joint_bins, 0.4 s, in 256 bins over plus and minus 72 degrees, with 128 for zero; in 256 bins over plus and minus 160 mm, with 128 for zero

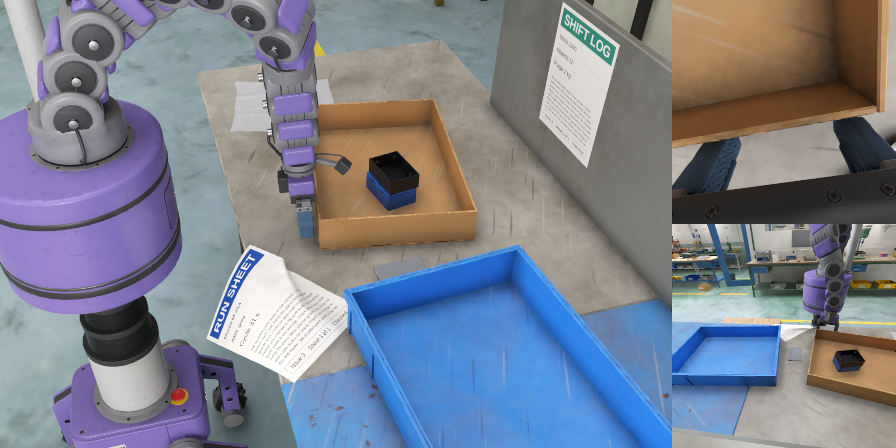R joints -4 17 22 32 65 -9 93, 427 -23 40, 6 -2 -100, -17 -99 1, 88. Torso joints 195. Base. Camera 207 -1153 978, 19 74 -64, 97 -25 -1

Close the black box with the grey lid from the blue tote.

128 129 122 126 139 131 125 238 130 128 128 128
